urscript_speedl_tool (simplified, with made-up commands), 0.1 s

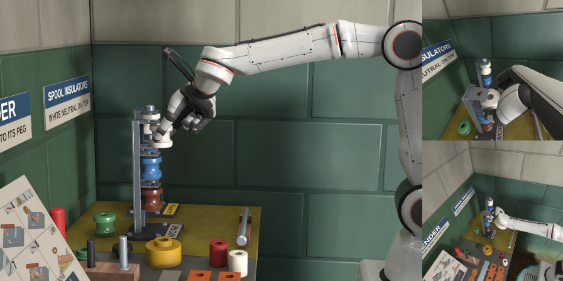R -126 288 1535, -59 79 15, 21 -3 98, 44, tips 22 32 176, 34 99 178, 9 97 178, -14 61 79, -31 60 72. Base. Camera 570, 0 20 98, 100 0 0

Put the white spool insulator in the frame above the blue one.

speedl(in_tool([0.066, -0.005, 0.049, 0.01, 0.07, 0.01]), a=5)
rq_move(199)
set_thumb([0.000, 0.000, 0.000])
set_index([0.000, 0.000, 0.000])
set_middle([0.000, 0.000, 0.000])
set_ring([0.000, 0.000, 0.000])
set_little([0.000, 0.000, 0.000])
set_base([0.000, 0.000, 0.00])
